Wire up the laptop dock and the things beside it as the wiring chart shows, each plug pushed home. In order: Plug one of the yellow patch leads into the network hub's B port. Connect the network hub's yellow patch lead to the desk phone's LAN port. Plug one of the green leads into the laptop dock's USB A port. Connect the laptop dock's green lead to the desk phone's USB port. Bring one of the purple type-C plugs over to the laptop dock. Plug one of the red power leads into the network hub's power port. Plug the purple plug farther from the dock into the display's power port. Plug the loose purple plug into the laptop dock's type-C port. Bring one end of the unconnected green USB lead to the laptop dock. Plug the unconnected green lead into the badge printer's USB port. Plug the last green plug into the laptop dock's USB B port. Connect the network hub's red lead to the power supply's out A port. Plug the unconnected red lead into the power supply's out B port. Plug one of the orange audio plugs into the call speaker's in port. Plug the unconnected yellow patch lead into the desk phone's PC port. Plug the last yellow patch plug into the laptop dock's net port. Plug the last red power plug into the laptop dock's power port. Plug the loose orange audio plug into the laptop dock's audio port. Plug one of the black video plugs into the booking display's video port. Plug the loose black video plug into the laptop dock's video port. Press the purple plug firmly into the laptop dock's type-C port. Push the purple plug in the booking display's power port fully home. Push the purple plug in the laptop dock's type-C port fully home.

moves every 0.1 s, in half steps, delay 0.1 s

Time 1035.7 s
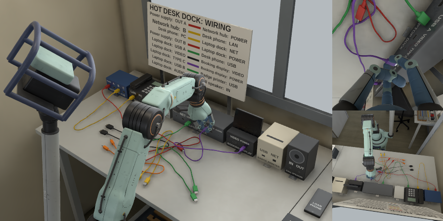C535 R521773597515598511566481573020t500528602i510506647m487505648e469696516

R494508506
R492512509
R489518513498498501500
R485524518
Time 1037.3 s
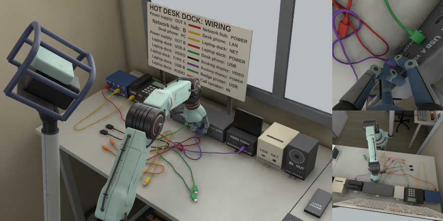C535 R516782606514599510565483574020t500528602i510506647m487505648e469703524

hold
hold
hold
hold
hold
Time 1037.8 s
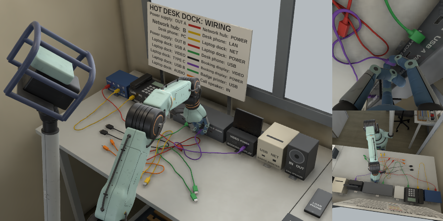C535 R516782606514599510565483574020t500528602i510506647m487505648e469703524

hold
hold
hold
hold
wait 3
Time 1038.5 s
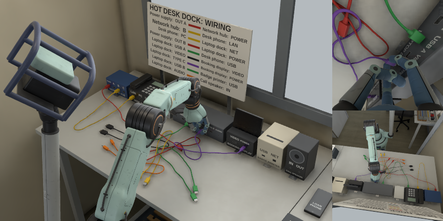C535 R516782606514599510565483574020t500528602i510506647m487505648e469703524

hold
hold
hold
hold
hold
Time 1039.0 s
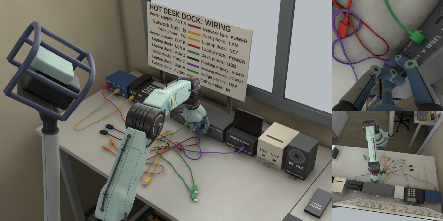C535 R516782606514599510565483574020t500528602i510506647m487505648e469703524

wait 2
R501500502
R502498503
R501498502500502500500
R501500502
